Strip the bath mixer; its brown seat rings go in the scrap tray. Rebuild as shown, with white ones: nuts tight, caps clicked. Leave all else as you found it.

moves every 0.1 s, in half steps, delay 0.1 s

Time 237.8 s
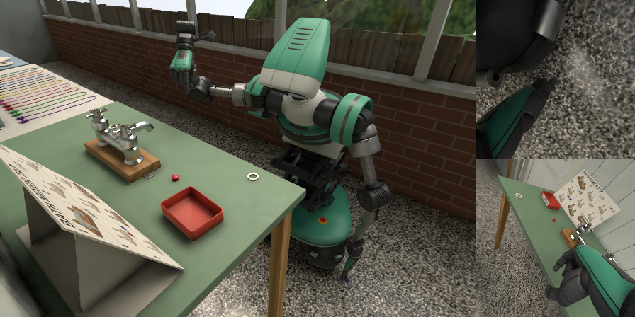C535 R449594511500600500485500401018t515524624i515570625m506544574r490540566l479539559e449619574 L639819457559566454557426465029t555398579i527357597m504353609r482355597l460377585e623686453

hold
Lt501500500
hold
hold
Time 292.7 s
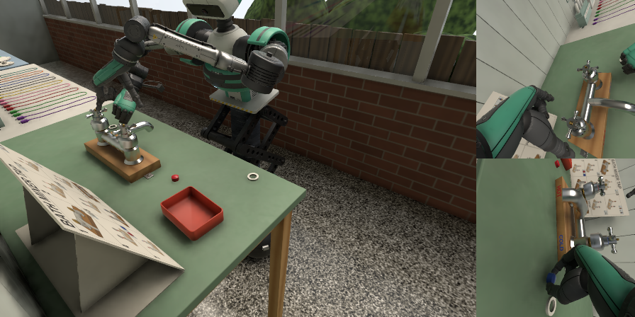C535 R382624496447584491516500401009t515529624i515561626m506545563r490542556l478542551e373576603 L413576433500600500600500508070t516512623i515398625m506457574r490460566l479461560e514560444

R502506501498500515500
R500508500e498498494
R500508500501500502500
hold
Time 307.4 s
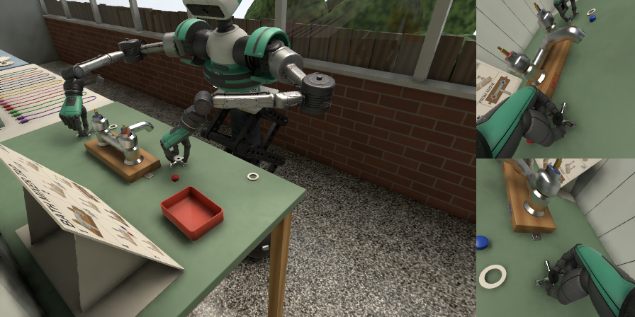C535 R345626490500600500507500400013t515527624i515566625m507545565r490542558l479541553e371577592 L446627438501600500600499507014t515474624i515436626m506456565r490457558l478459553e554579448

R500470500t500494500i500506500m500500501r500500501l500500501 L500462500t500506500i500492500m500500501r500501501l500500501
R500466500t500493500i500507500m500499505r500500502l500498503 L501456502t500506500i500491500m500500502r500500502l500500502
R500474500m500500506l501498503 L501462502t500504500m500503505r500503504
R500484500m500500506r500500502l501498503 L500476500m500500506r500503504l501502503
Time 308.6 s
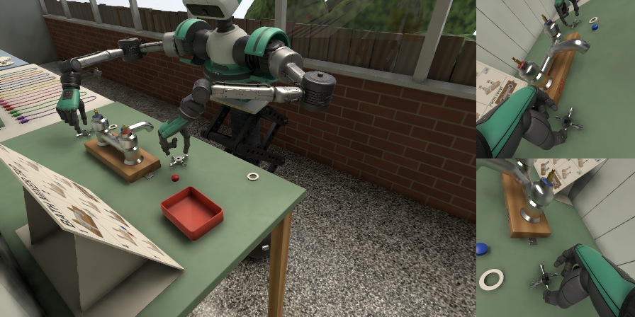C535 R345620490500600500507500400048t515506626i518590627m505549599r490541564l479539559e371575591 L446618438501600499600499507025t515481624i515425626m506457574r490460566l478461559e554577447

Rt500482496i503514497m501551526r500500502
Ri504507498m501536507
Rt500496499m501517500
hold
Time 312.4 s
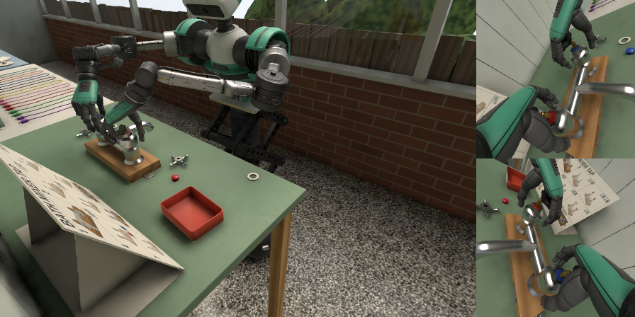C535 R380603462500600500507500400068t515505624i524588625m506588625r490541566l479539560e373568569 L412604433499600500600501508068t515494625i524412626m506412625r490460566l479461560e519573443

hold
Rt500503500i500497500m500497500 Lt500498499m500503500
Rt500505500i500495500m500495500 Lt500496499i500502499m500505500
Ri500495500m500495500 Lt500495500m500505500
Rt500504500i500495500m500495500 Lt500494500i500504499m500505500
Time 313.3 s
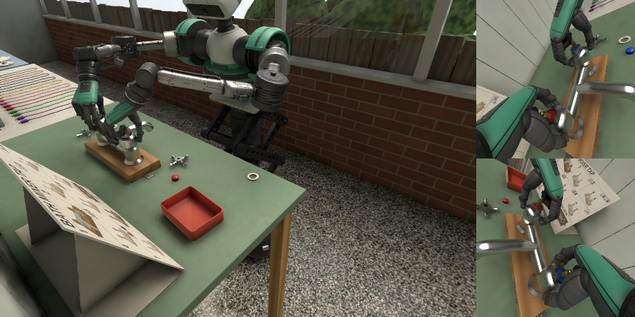C535 R380603462500600500507500400050t515513624i524578625m506578626r490541566l479539560e373568569 L412604434499600500600501508051t515487624i523421625m506422625r490460566l479461560e519573443

Rt500499500i500499500m500499500 Li500505500m500499500
Rt500505500i500499500m500498500r500500499l500500499 Li500504500m500499500
Rt500510499i500497500m500497499r500500497l500500498 Lt500499500i500499500m500501500
Rt501513498i500495499m500495498l500500497 Lt500494500i500501500m500504499r500500499
Rr500500497 Lt500489500i500503500m500506499r500500497l500500498
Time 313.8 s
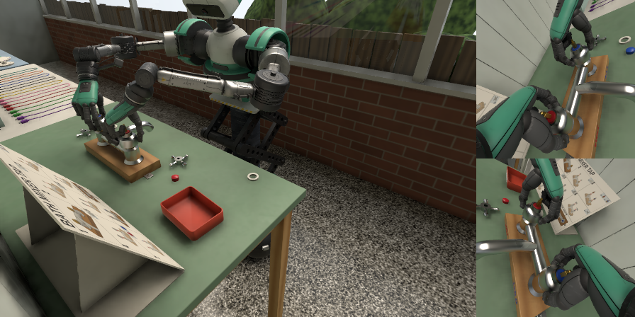C535 R380603462500600500507500400048t515514624i524577626m506578626r490541564l479539558e373568569 L412604434499600500600501508051t515489624i524423625m506422625r490460566l479461560e519573443

Rt501512499i499493499m500492499r500500497l501500497 Lt500487499i500505500m500506499l501500497
R500496500m500492499r500500497 L501496502r500500497
R500476500r500500497l501501498 L501478502t501488498i499507499m500508498r500500497l501499497
R500454500r500500497l500500498 L501456502t501488499r500500497
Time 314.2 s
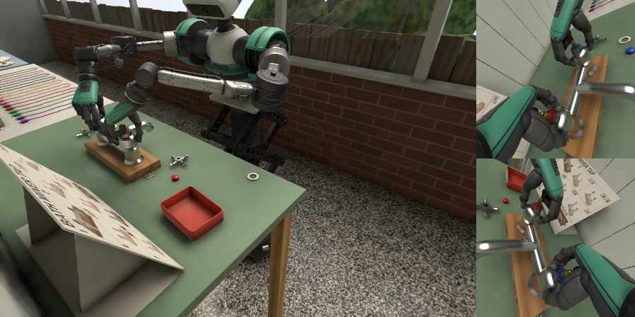C535 R380603462500600500507500400048t515514624i524577625m506577626r490540561l479539555e373568569 L412603434499600500600501508048t515486624i524423625m506423625r490460563l479461557e519572443

R500438500 L500438500r500500497l500500498
R501434502m500494498r500501497l500500498e504468491 L502432499m500507499r500500497l500500498e490466501
R502430499e506464490 L500430500
R503432503 L501432498i500505500r500499497l500499498
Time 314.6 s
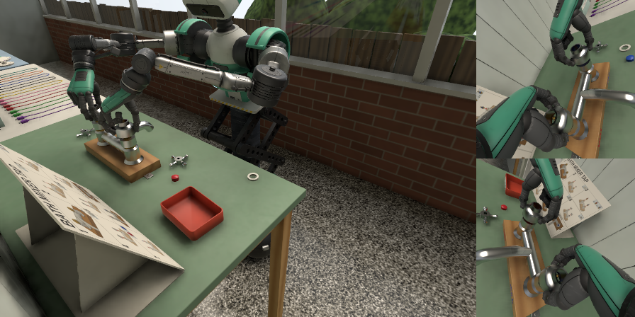C535 R379591462500600500507500400048t515514625i524576625m506577625r491541558l479540553e374562567 L413591433499600500600501508048t515487624i524424625m506424625r490460559l479460554e517566443

R513448515m500494499r499501499l500501499 L508448485
R523470531 L519468466
R542504553 L531504441i499506499r499499499l500499499
R552532568r500502499l500501499 L541532422
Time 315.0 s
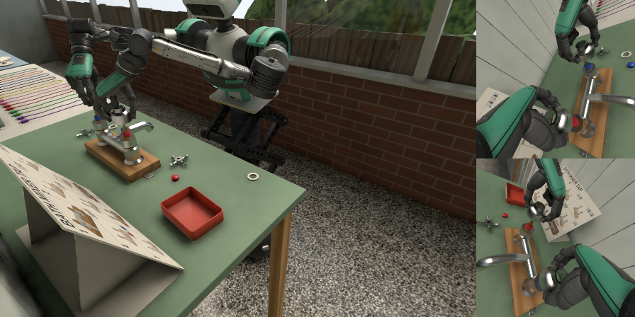C535 R383582466500600500507499400048t515514625i524576625m506577625r490542556l479541552e373560572 L415582429499600500600501507048t515487624i524424626m506424626r490459557l479459552e518564443

R555562572 L544562419
R551578565e492524567 L540578427r500498499l500500499
R542594555502500499500 L533592439499502498500
R533600545 L527600449
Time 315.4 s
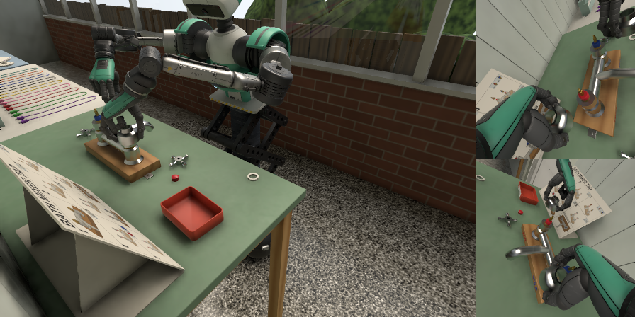C535 R393595480500600499507499400048t515514625i524576625m506577625r490543556l478542551e371565586 L423595413499600500600501507048t515487625i524424626m506424626r490457556l478458551e523571442

R526608534 L521608463e519536501
R520608526 L515608473
R513596515 L508594483
R507576509 L504576493
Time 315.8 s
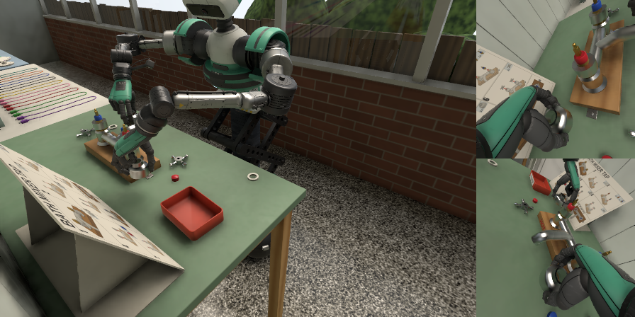C535 R398617486500600500507500400048t515514625i524576625m506577625r490543556l478542551e371573591 L427617406500600500600500507048t515487625i524424626m506424626r490457556l478458551e526579443

R503550503e501510504 L501550498
R501530502 L502530499
R500512500 L501512502
R501506502 L501504502
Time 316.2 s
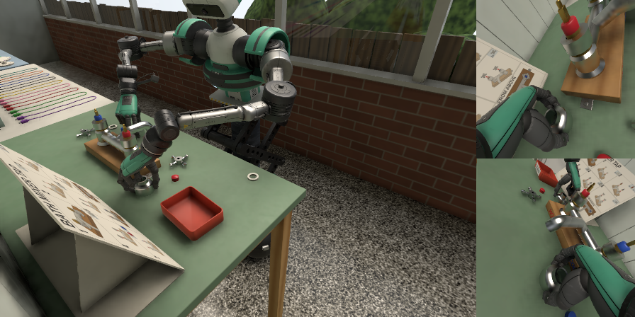C535 R399626486500600500507500400048t515514625i524576625m506577625r490543556l478542551e371574592 L427626405500600500600500507048t515487625i524424625m506424625r490457556l478458551e526582443

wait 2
Rt500507500i500497500m500497500 Lt501493499i500503499m500503499
R500502500t499500500i500500501m500499500 L500502500t500499500i500499500m500500501
R500500500t500499500i500501500m500501500 L500500500t500501500m500499500
R501496502t500498500i500502500m500502500 L500496500t500502500i500498500m500498500
R501474502t500498500m500502500 L500480500t500502500i500498500m500498499
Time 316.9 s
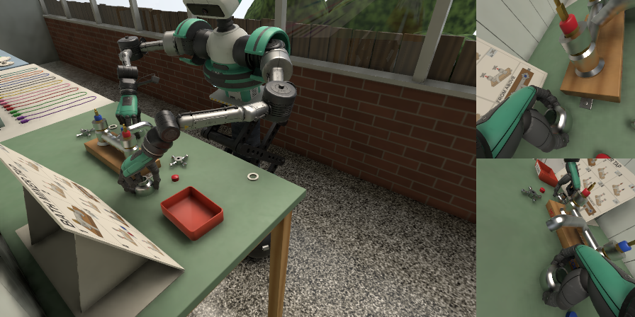C535 R399626486500600500507500400050t515512625i524578626m506578626r490543556l478542551e371574592 L427627405500600500600500507051t515488624i524423625m506423626r490457556l478458551e526582443

R500452500t500497500i500503500m500503500 L501462502t500503500i500497500m500497500
R500438500500502500500i500505500m500505500r500498504l500499503 L501450502t500504500i500494500m500494500r500502504l500501503
R500438500500504500500r500499503 L501450502t500502500r500501503
R498444499500516500500r500498507l501498506 L500448500500506500500t500499500r500502507l501502506
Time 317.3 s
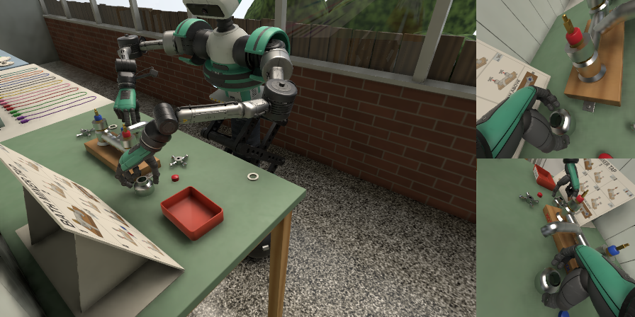C535 R399617487500600500506500400058t515510625i524582626m506583626r490542558l478541552e371571592 L427619405500600500600500507059t515492624i524418625m507418626r490458558l478459552e526579443

R497454497500528500500r500499504 L498448501500514500500m500499500r500500504l501500504
R496458495500536500500r500500504l500500503 L499446502500522500500r500500504
R495458491500538500500r500500502l500500502 L498442507500526500500r500500502l500500502
R492456488501538502500r500500502l500500502e501474473 L496438509500528500500r500500502e470470498
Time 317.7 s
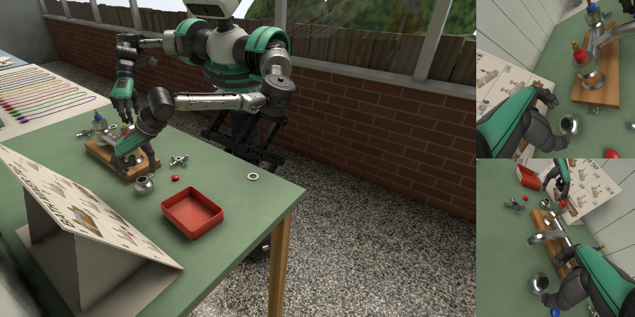C535 R398607486500600500486500401059t515509625i524583626m506584626r490541563l478540557e371568589 L427609406500600500600500496060t515490624i524416625m507416625r490459563l478460557e522575443

R490458486501540502500t500501500e500472469 L493440512500530500500e467466501
R487460485501540502500r500499502e501474466 L494440514500530500500r500501501l501500501
R487460483500538500500 L492442517500530500500r500501501
R486462481500538500500 L489442522500530500500
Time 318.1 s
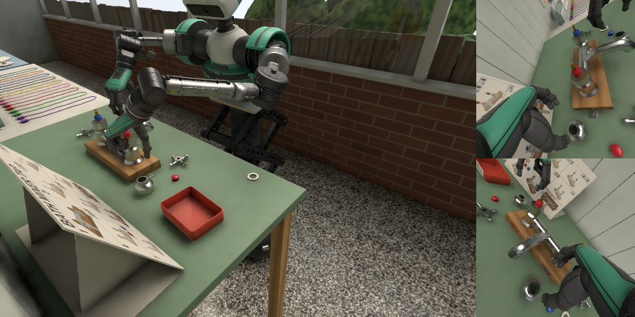C535 R396599483500600500459500409059t515510625i524583626m506584626r490541565l478539559e371563582 L426596408499600500597500475060t515490624i524416625m507416625r490459565l479460559e515569443

R484462480501538502500 L486444525499530498500r500500501l500501501
R484464480501538502500 L485448529501530498500
R483464478500538500500 L484450531502530499500
R483468476500538500500 L481454536500530500500
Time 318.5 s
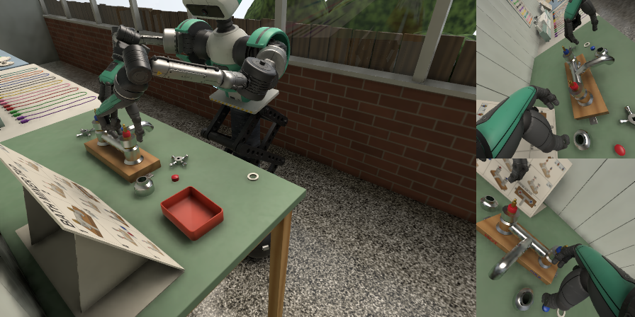C535 R393592479500600500436500423059t515510625i524583626m506584626r490540566l478539559e373559574 L423585413500600500589500455060t515490624i524416625m507416625r490460566l479461560e506563446

R480468474501538502500 L480458541500530500500
R480470474501538502500e518472453 L479464545500530500500
R480472474501540502500 L476470548500530500500
R480472472501540502500 L475482551500530500500
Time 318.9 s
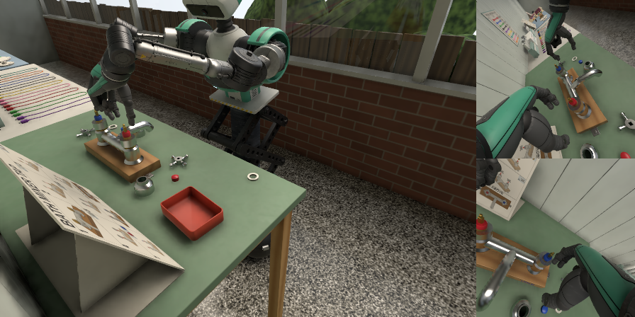C535 R388585473500600500418500443059t515510625i524583626m506584626r490540566l478539559e376553564 L419577422500600500578500437060t515490624i524416625m507416625r490460566l479461560e497557450

R477478471500538500500 L473500551500528500500
R474480468498538501500 L477520544500528500500
R474486468501538502500 L481536536499530498500
R476496467501538502500 L488544524500528500500
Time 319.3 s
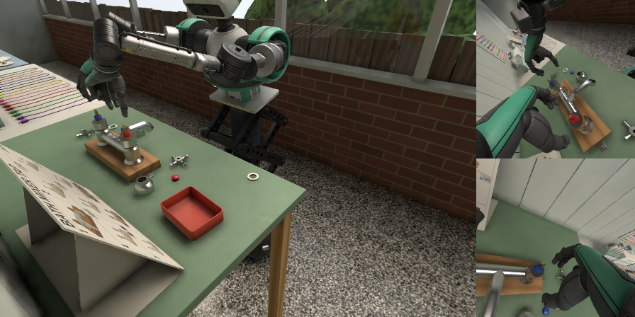C535 R384581467500600500405500468059t515510625i524583626m506584626r490540566l478539559e382551554 L414578431500600500563500422060t515490624i524416625m507416625r490460566l479461560e490558453

R479508470501538502500 L494546514500524500500
R484524480499534502500e523502463 L499548504
R492534488499528502500e516500477 L501548502
R497546497500518500500e507498490 L502548499
